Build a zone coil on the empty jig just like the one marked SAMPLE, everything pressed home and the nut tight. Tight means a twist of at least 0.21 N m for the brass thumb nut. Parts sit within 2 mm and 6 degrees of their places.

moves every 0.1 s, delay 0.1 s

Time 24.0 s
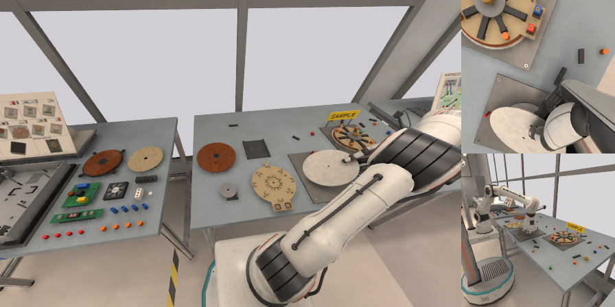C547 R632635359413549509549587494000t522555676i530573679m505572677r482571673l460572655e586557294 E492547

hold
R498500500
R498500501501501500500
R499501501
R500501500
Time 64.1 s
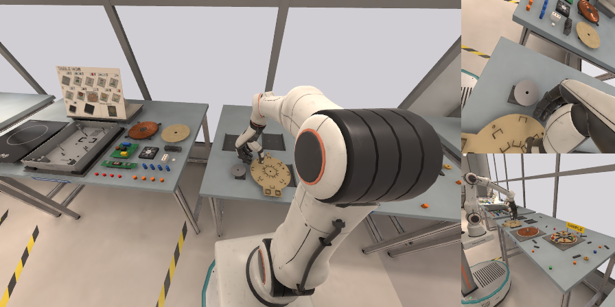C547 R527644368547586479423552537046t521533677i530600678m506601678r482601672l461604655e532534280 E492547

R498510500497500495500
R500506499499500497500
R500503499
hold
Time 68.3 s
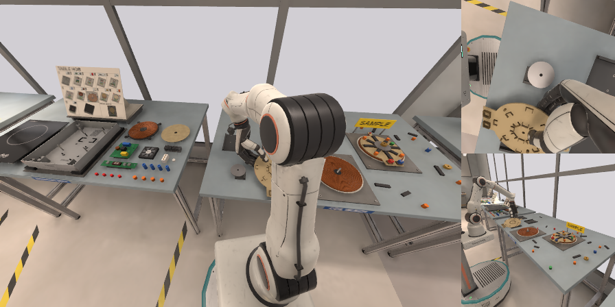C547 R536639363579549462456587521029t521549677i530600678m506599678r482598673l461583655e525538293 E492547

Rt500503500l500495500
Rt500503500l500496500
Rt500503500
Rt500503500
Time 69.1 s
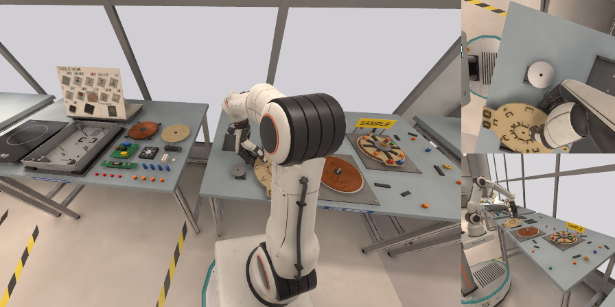C547 R536639363579549462456587521021t522557677i530600678m506599678r482598673l461577655e525538293 E492547

Rt501512495i500492498m500495498r500498499l500520500
Rt502523490i500486497m500492498r500496499
Rt503528487i499484496m500491497r501496499l500504500
Rt502518491
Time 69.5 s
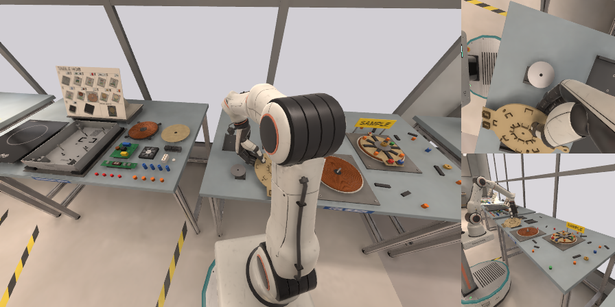C547 R536639363579549462456587521000t523572671i530592677m506593676r482595672l461596655e525538293 E492547

Ri499488496r500497500
hold
R501499499i500487497
Rr500497499
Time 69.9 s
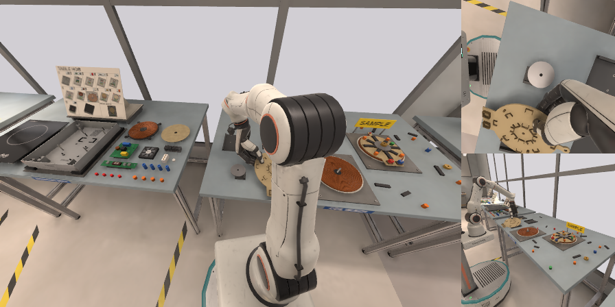C547 R536639363579549462456587522000t523573671i529593676m506592676r482592672l461596655e525538293 E492547

hold
Ri500487496m500495499l500499500
hold
R500497499
R501493499t502516492
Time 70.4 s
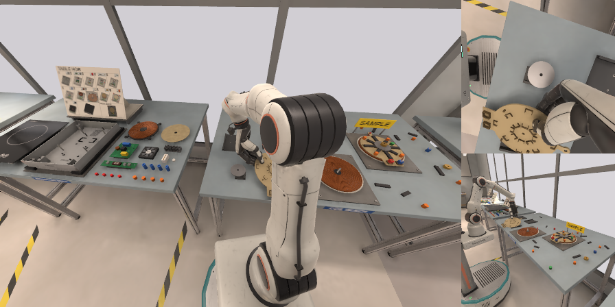C547 R536638363579549462456587521000t523573671i530592677m506592676r482592672l461596655e526538293 E492547

R501487499
R501482499
R500475499
R500469499
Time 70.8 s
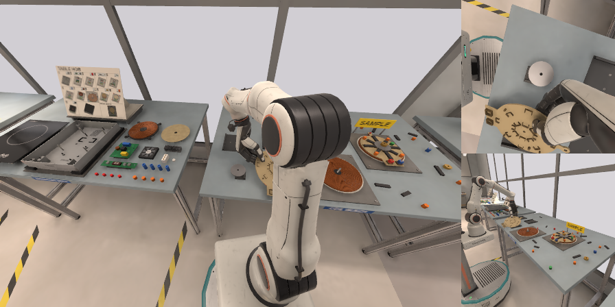C547 R536633363579549463456587522000t523572671i530592677m506592676r482591672l461596655e526537290 E492547

R501464499499500500500
R502461499
R507460499
R517463498
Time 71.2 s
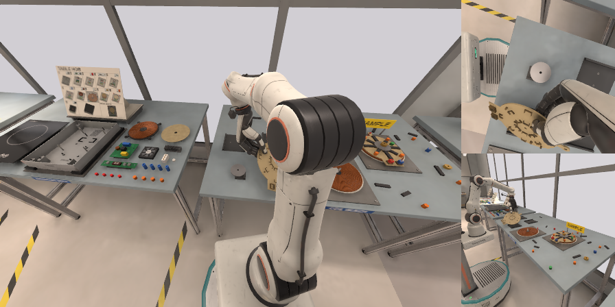C547 R536617363578550463455587521000t523572671i530592677m506592676r482590671l461596655e528536286 E492547

R528469497
R537476497
R543483497499502499500
R546487497
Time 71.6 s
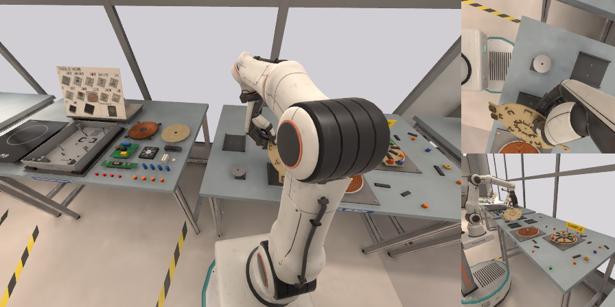C547 R549605362578550463455587522000t523572671i530592677m506592676r482590671l461596655e531534282 E492547

R546489496
R546491496
R546492496
R546494496500501499500
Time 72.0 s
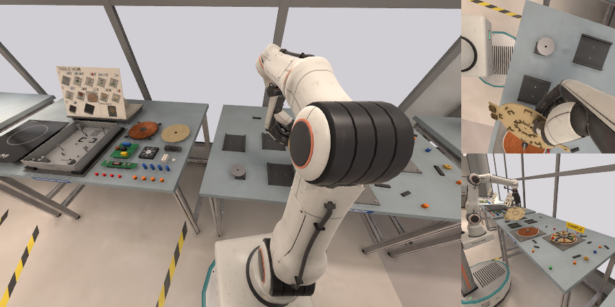C547 R569601361578550461455587522000t523572671i530592677m506592676r482590671l461596655e535534280 E492547

R546496496
R547499496
R546500496
R545501496500501498500t501518491i499486496
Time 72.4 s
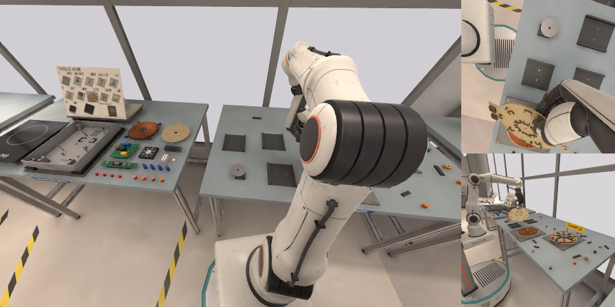C547 R589600359577550460456587523000t523572671i530592677m506592676r482590671l461596655e538534281 E492547

R546503496
R546505497499500499500
R545505497
R545506496500500499500
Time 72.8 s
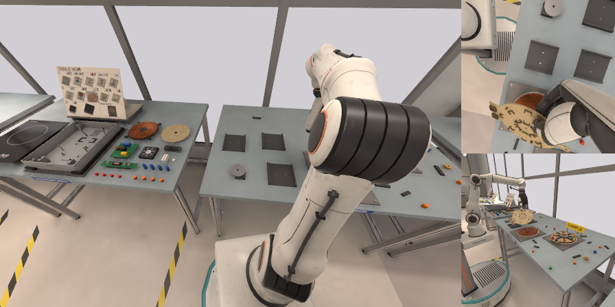C547 R609601358577549459457587523000t523572671i529592677m506592676r482590671l461596655e543536286 E492547

R542509496
R537513496500500499500
R526517498
R513520500
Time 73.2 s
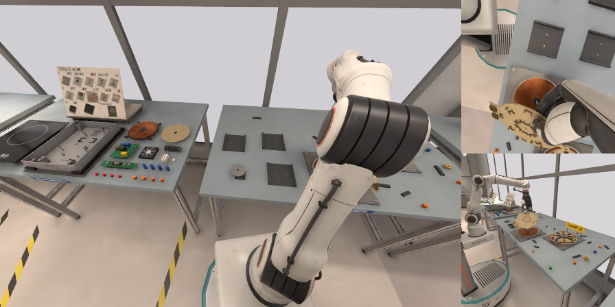C547 R627606357576549458457587523000t523572671i529592677m506592676r482590671l461596655e549538290 E492547

R500520502
R491516505
R485514507
R485514507
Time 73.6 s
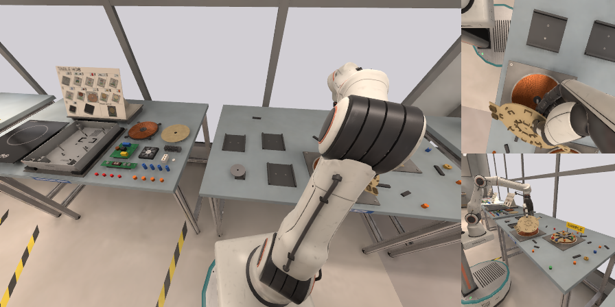C547 R627614358577548458457587523000t523572671i529592677m506592676r482590671l461596655e549539291 E492547

R485515507
R486515506t500518491r501500501l500499500
R487515506
R489515505
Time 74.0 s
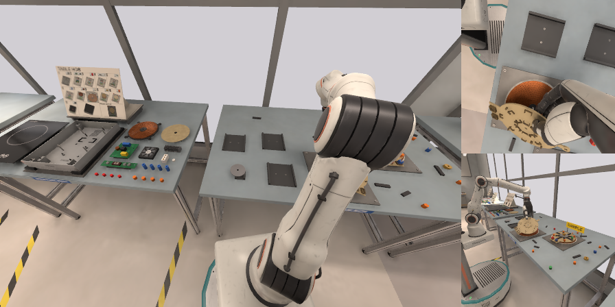C547 R621621362577548458458588523000t523572672i529592677m506592676r483591672l461595655e548539294 E492547

R491514504r500498499
R492513503
R493512503
R494512502
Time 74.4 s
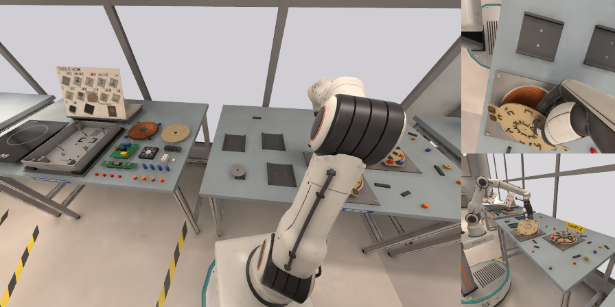C547 R617628364577548458458588523000t522572671i529592677m506592676r483590672l461595655e548540296 E492547

R495510502
R496507501
R497503500
hold
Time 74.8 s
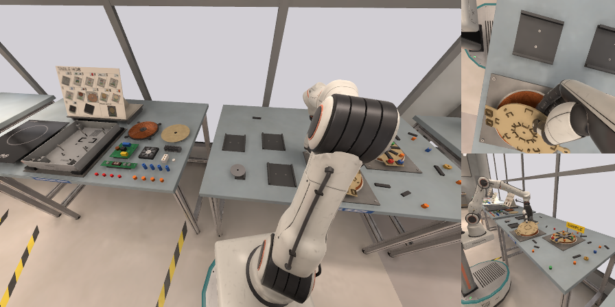C547 R615632365577548458458588523000t522573671i529592677m506592676r483590672l461595655e547541297 E492547

hold
R500499499
hold
Rt501516492r500499500
hold
R499499499
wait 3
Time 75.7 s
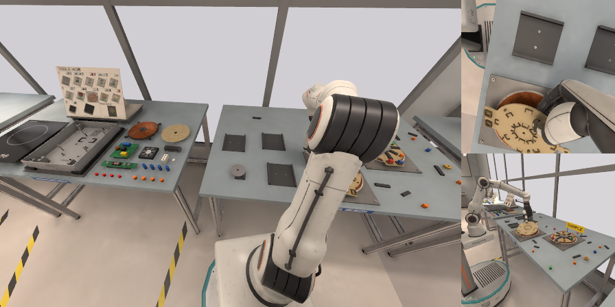C547 R615632365577548458457588523000t522573671i529592677m506592676r483591672l461595655e547541297 E492547

R499500499
R498501499
R498501500501500500500
hold
R500499499
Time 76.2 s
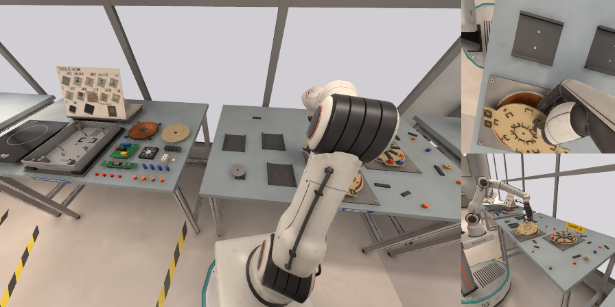C547 R614633365577549459457587524000t522573671i529592677m506592676r483591672l461595655e547541297 E492547

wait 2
R500501499
R500503499500501500500
R499504499
R499504500
